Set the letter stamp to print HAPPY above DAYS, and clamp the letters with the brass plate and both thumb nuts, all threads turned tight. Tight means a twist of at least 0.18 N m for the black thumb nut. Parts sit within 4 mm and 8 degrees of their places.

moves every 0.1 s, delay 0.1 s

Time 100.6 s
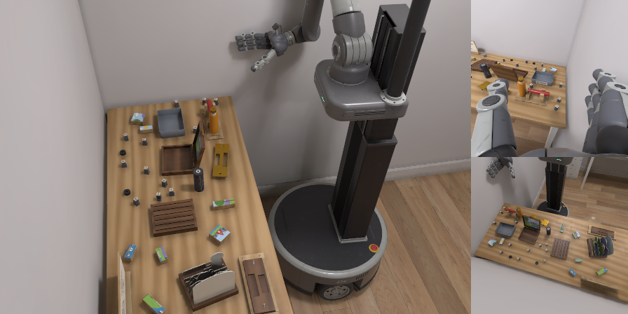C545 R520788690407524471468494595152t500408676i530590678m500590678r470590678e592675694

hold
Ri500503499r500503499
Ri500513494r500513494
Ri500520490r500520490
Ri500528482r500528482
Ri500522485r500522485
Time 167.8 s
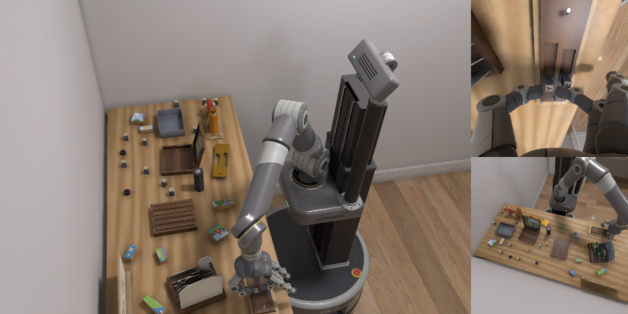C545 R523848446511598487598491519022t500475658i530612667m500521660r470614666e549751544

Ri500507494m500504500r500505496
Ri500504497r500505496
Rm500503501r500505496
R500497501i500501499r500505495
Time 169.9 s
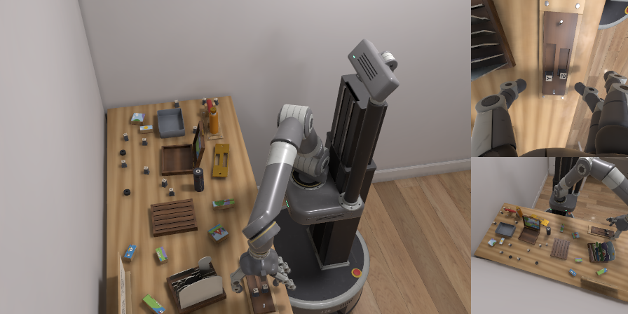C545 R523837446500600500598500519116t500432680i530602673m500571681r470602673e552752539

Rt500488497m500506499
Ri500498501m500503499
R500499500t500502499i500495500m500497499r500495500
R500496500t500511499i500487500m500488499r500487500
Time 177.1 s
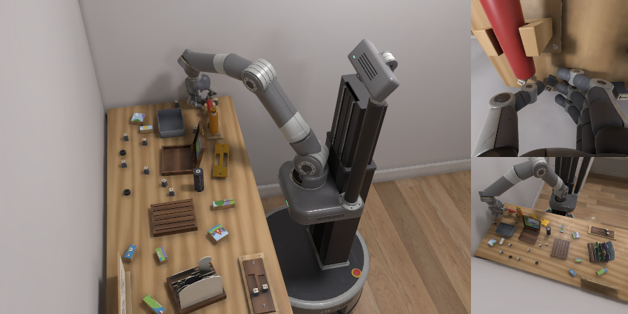C545 R470851694515594530402517495020t500479674i530521676m500522677r470523678e527757607

Ri500505503
Rt500502501i500500502m500496500r500496500
Ri500498502m500495500
Rm500495500r500495500
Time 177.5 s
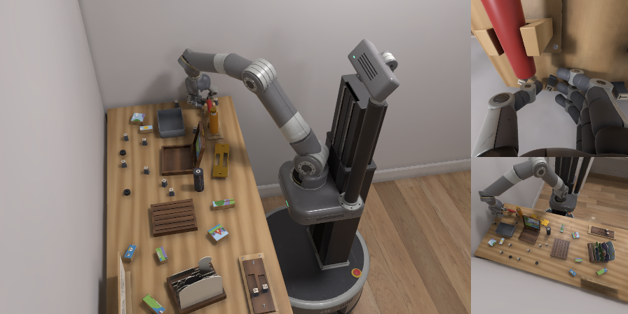C545 R470851694515594530402517495024t500476676i530521677m500523678r470523678e527757608

Rt500505500i500497501m500495500r500495500
Rt500505500i500496501m500495500r500495500
Rt500505500m500495500r500495500
Rt500499500i500497501m500499500r500495500
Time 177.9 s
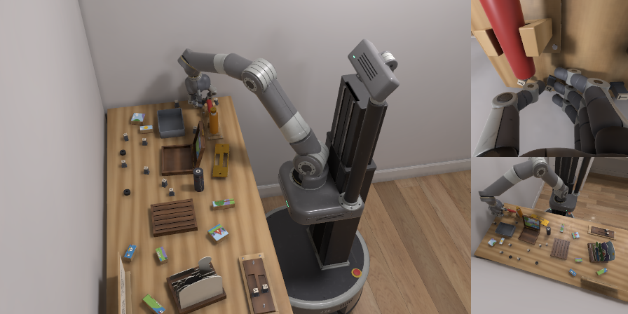C545 R470851694515594530402517495015t500480676i530516677m500518679r470517678e527757608

Rt500499500i500496501r500495500
Rm500500499r500495500
Ri500496501r500495500
Ri500496501r500495500
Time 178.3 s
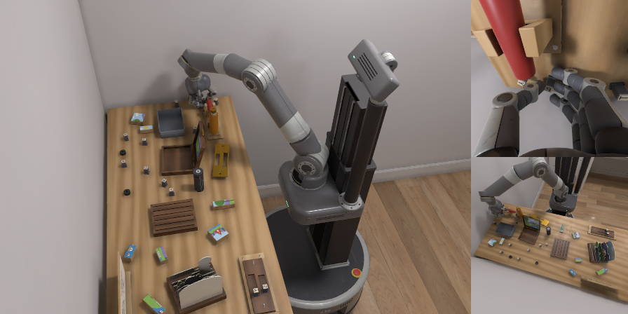C545 R470851694515594530402517495015t500479676i530511677m500518678r470511678e527757608

Ri500496501
Rt500503499i500501500m500499500r500500499
Rt500506498i500502500m500497499r500499499
hold
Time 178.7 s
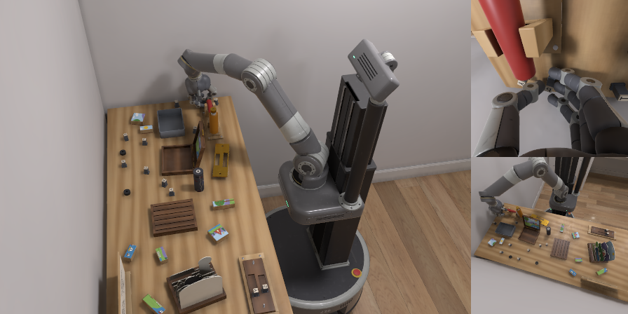C545 R470852694515594530402517495015t500480676i530507677m500518678r470508678e527757608

R501499500i500501500
R500497500m500496499
R500494500t500502499
R500490500t500501500i500501501m500496499r500501500
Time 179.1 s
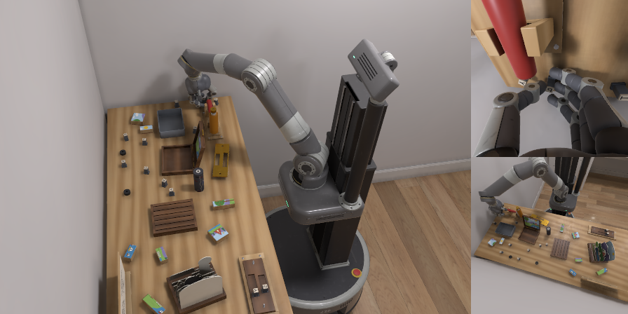C545 R470851694515594530402518495013t500482675i530508677m500518678r470507677e527757607

R497482498500499502500
R492474495501497504500
R482473487503494510500
R471478479505491517500
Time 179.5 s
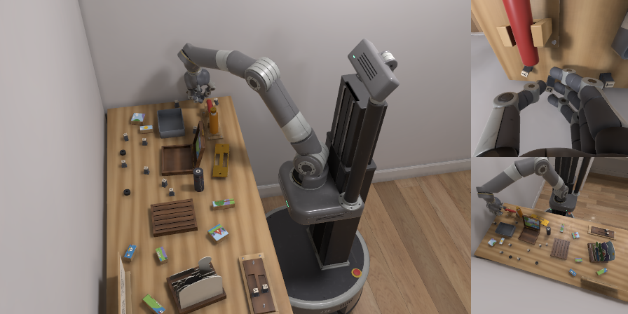C545 R467842693510594532401513492013t500481676i530509678m500518678r470508677e530755606

R463484471505488521500
R458488465505487523500
R457493461504487521500
R459495458503487519500t500503499r500499500
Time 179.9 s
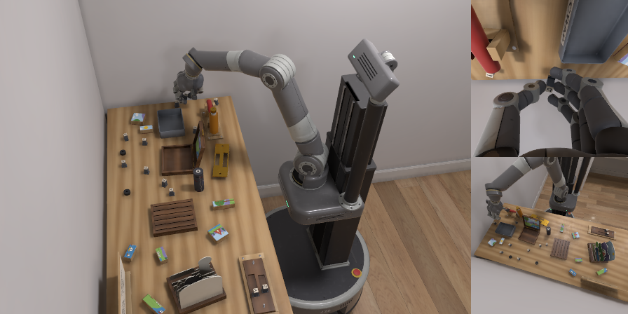C545 R450835680474589538405483474013t500481676i530509678m500518678r470508677e542747598

R461497456502488517500i500499499m500496499
R463498453501488515500
R466499451501488513500t500504499m500495499r500499500
R468499450500489511500
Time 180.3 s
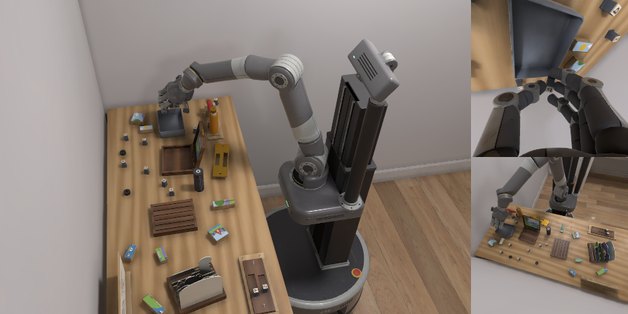C545 R432834660448579533417463457013t500482676i530508677m500518678r470507677e549743594

R471499448499489509500m500495498
R474500447499489507500t500502499
R477499445499489505500t500503499i500499500m500494498r500499500
R480499443499490503500t500502499
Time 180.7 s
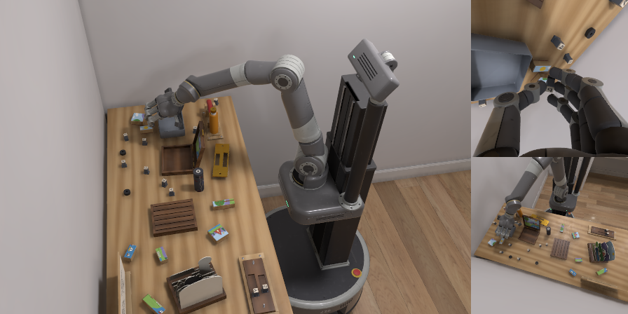C545 R419833637434572523430454445012t500482676i530508677m500518678r470507677e550743591

R483499443500490502500t500501500i500500501m500495499r500500501
R486500442500490501500
R490500442499490501500r500501500
R493499441499490500500m500496498
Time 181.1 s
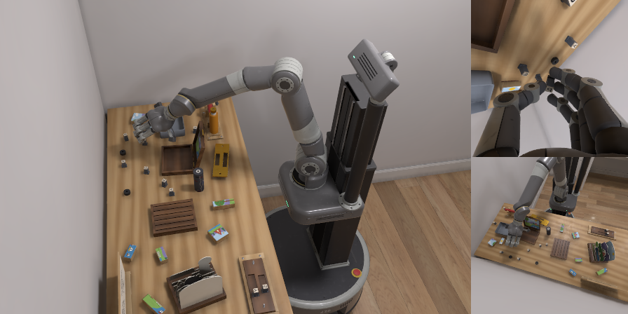C545 R412833611430570513441452435013t500482676i530508678m500517679r470507678e549743587

R497499441499490500500
R499500440499490500500
R503500441499491500500
R506499441499491499500
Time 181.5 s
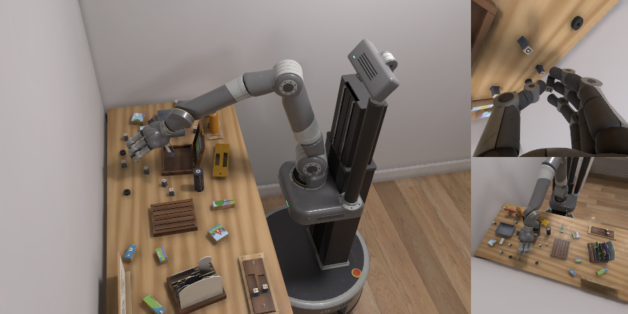C545 R411833584429570501451451428013t500481676i530508678m500517678r470507677e549743583

R510499442499490499500
R513500443500490498500
R516500443501490497500
R519499443501491496500
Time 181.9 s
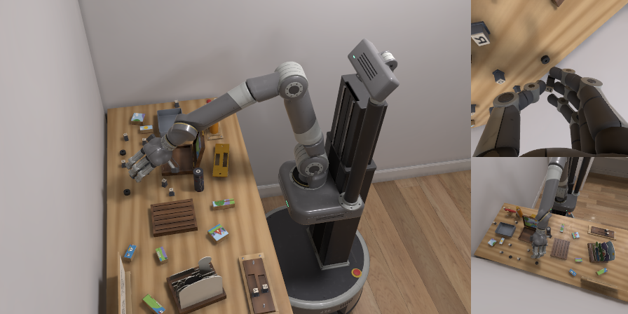C545 R416833558431572491461452421013t500481676i530508678m500517678r470507677e551742579

R522499445502491494500
R525500446504491493500
R528501448505492492500
R531501450506492490500
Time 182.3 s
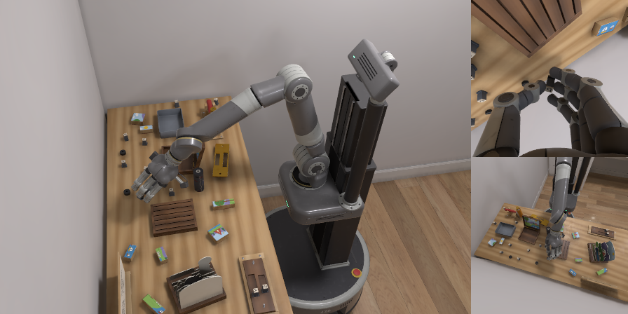C545 R426833533440578486468460414013t500481676i530508678m500517678r470507677e554741575

R534502452508492489500
R536504453510493488500
R538505455513493488500t500503499m500495499r500499500
R540508459514493487500
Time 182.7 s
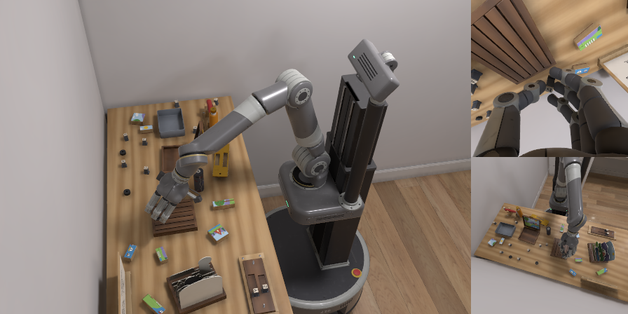C545 R442834512455589491473477407013t500481676i530508678m500517678r470507677e553742570

R537512466514495488500t500504499
R531516473513496489500i500499499m500494498
R522521482510497492500t500505499r500499500
R513524490506498496500
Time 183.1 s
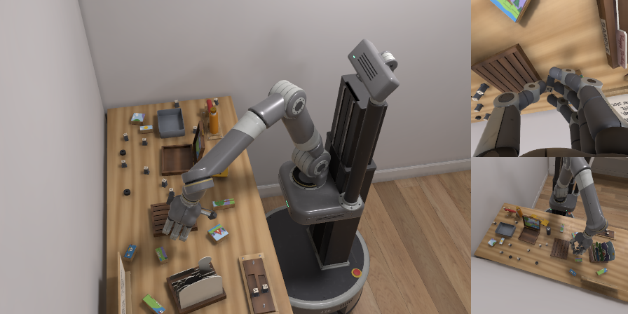C545 R457840498471595507478501402012t500482676i530508677m500517679r470506677e547746560

R506519497t500503499m500495498
R502513499t500502499
R500508500
R499504500r500501500
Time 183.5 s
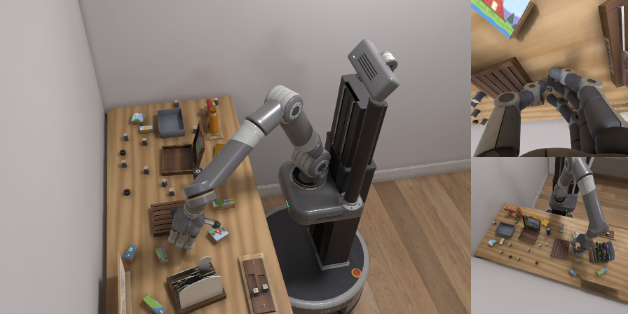C545 R460848497472596510479505402012t500482676i530507677m500517679r470506677e544748556

R500502500
R500503501
R500505500
R500507500
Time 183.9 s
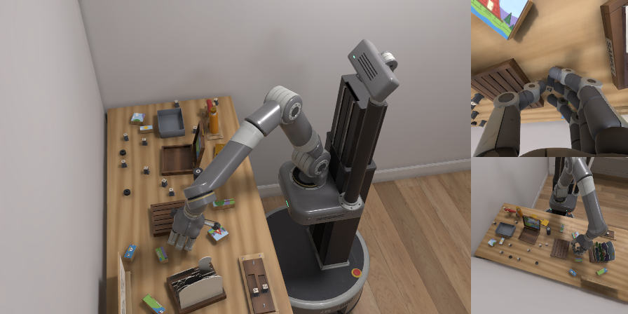C545 R460849497472596510480504402012t500482676i530507677m500517678r470506677e544748556

R500506500
R500505500
hold
R500502500
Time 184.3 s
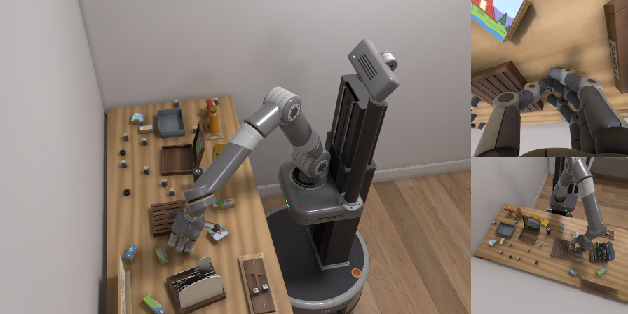C545 R460852497472596510479504402012t500482676i530507677m500517678r470506677e543749555

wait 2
Rm500497499
Rt500501500m500499500
Rt500499500i500501500m500501500r500501500
Rt500498500i500503500m500502500r500503500
Rt500496500i500504500m500503500r500504500
Rt500495500i500506500m500505500r500505500
Rt500488500i500515501m500511500r500518501
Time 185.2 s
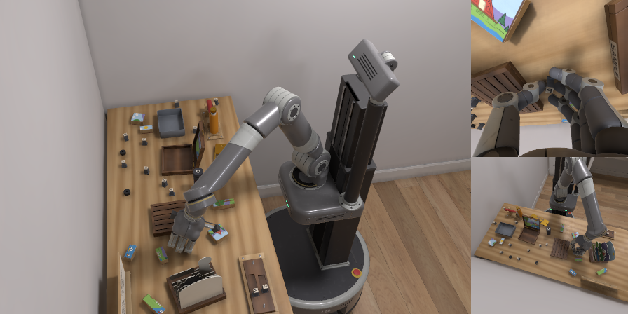C545 R460852497473596510479504402017t500479676i530508676m500520678r470509677e543749555

Rt500491500i500520502m500508500r500517501
Ri500524502m500505500
Ri500522502
R500501500i500518502r500503500
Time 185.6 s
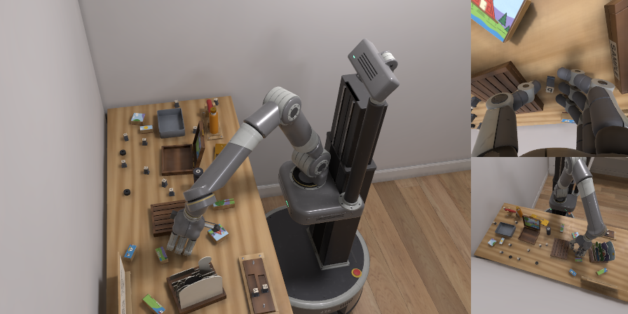C545 R460852497473596510480504402034t500470676i530525676m500528678r470526678e543749555

Ri500513502
R500501500
R500496500i500506503
R500491500500500500500i500504503
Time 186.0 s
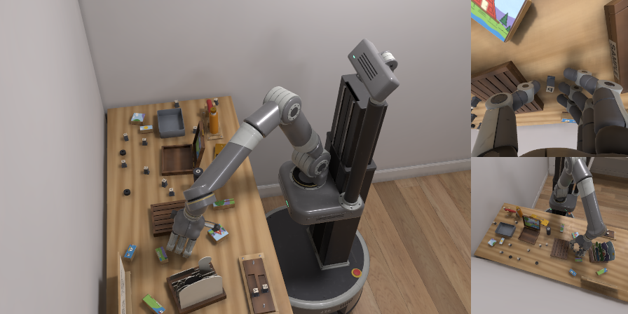C545 R460851497473596510480504402035t500470676i530535677m500528678r470528678e543749555

R499488500500500498500i500496501
R499486500499500495500i500490499
R498481500497500492500i500490499
R498476501496500490500i500493499
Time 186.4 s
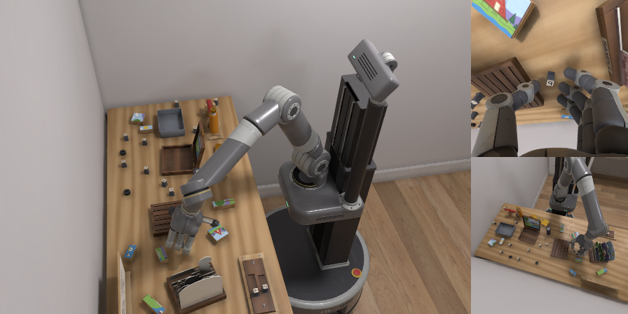C545 R460846497478597508480504402035t500470676i530533679m500528678r470528678e543749556

R499474501496500488500
R499476501496500488500
R498480501497500491500
R499485500498500493500
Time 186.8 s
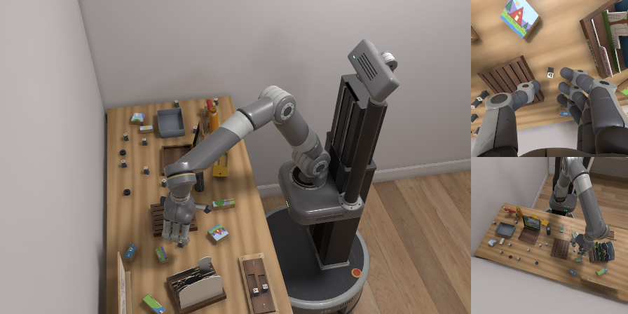C545 R459835497494600502481501402035t500470676i530528678m500528678r470528678e539750558

R500491500499500495500
R499496500499500497500
hold
R500499500
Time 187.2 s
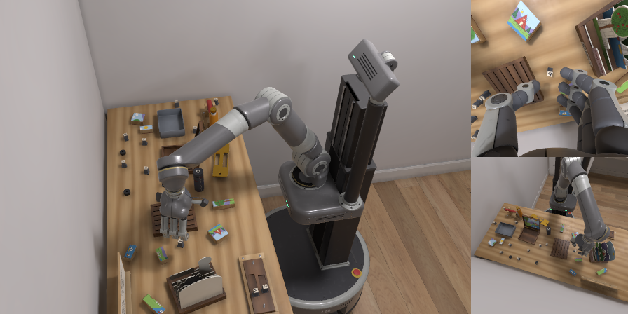C545 R459831497500600500481500402035t500470676i530528678m500528678r470528678e536751558

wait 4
Rt500497501i500504501m500503501r500505501
Rt500482505i500520504m500518504r500522503
Rt500459506i500554501m500540505r500555502
Rt500446500i500582485m500554500r500582485
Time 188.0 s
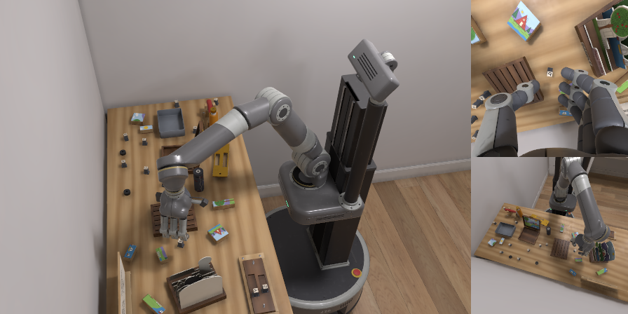C545 R459831497500600500481500402043t500466678i530533680m500532680r470534680e536751558

Rt500452495i500567481m500545495r500573476
Rt500468493m500527494
Rt500486495i500516489r500518486
Rt500494498i500511491r500508493
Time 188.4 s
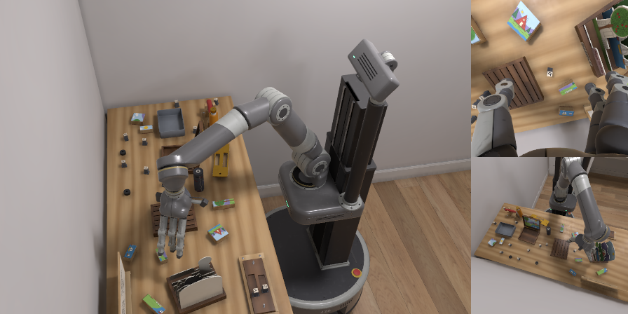C545 R459831497500600500481500402150t500413678i530612667m500586679r470617664e536751558

Ri500508494
R500496500500501500500t500506499i500507495m500492500
R500490500t500511500m500489500
R500488500500507500500t500511499m500489499
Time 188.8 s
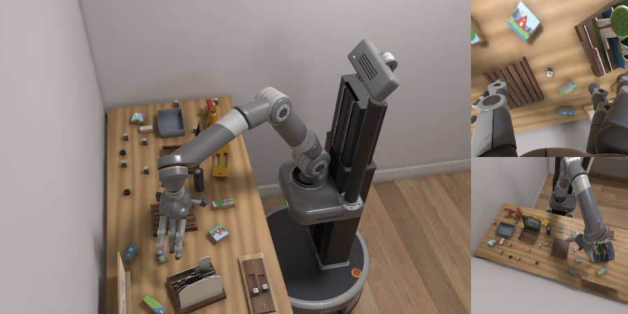C545 R459830497500600500480500402152t500409677i530623658m500588679r470624657e536751558

R500493501500517500500t500509499m500490499
R500499501500525500500t500508499m500489499
R500502500500528500500t500507500m500488500
R500504500500529500500t500507500m500488500
